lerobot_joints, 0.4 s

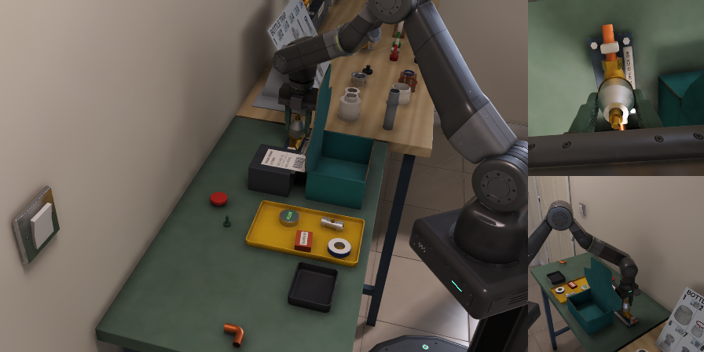R joints 63 54 68 0 58 66, 269 -567 79, 0 0 -100, -77 64 0, 44. Torso joints 524. Base. Camera 902 676 887, -32 -75 -58, -93 37 4
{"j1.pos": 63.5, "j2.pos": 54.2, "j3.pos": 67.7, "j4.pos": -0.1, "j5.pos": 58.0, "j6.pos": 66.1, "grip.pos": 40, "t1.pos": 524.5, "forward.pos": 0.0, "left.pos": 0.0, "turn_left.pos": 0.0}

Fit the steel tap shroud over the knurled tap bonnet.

{"j1.pos": 63.4, "j2.pos": 54.2, "j3.pos": 67.7, "j4.pos": -0.1, "j5.pos": 58.2, "j6.pos": 66.2, "grip.pos": 60, "t1.pos": 524.5, "forward.pos": 0.1, "left.pos": 0.1, "turn_left.pos": 0.0}
